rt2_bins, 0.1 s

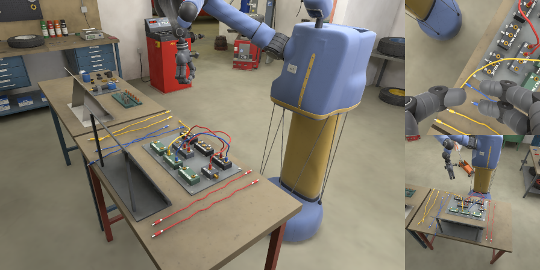R 693 -316 314, -10 11 -99, 90 43 -4, 16, tips 0 -20 158, 15 18 160, -15 19 160. Base. Camera 1507 855 830, -53 -68 -51, -79 61 1

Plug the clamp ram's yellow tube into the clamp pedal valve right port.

0 127 119 124 125 127 116 228 128 128 128 128 128 128 128 128 128 128 128 128
